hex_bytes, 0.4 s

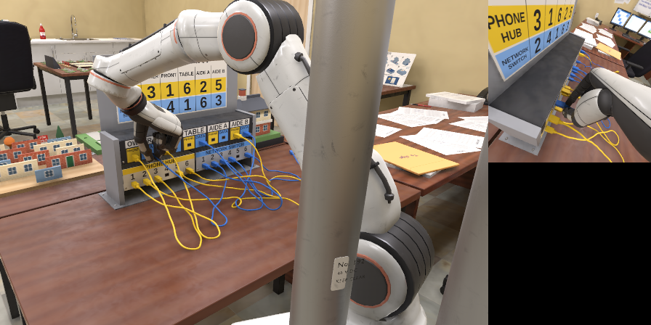R -244 362 988, -20 95 23, 77 0 64, 0, tips 21 57 175, 23 80 178, 9 64 93, -14 60 84, -31 58 75. Base. Camera 508, 1 36 93, 100 -2 0

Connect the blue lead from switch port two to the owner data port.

7F57D568E7DF7F6858D088017808047E788A8078027F78398037F382C7FE7FE83E800800800
